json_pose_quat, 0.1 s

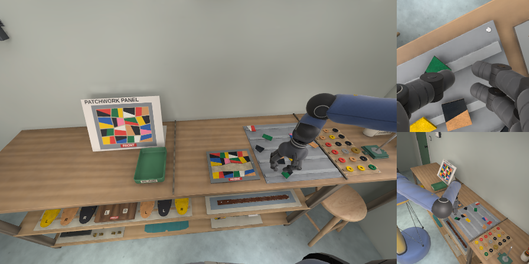R 529 -450 61, 1 1 -100, 48 88 1, 19, tips 0 -21 176, 15 20 178, -15 21 178. Base. Head -5 45. Camera 136 -15 735, 71 -5 -71, -8 -100 -1
{"arm": {"position": [0.529, -0.450, 0.061], "rotation": [0.002, 0.246, 0.969, 0.005], "gripper": 0.019, "thumb": [0.000, -0.021, 0.176], "index": [0.015, 0.020, 0.178], "middle": [-0.015, 0.021, 0.178]}, "base": [0.000, 0.000, 0.000], "head": [-0.080, 0.781]}

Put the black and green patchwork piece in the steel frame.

{"arm": {"position": [0.527, -0.482, 0.062], "rotation": [0.003, 0.395, 0.919, 0.001], "thumb": [0.000, -0.022, 0.176]}}
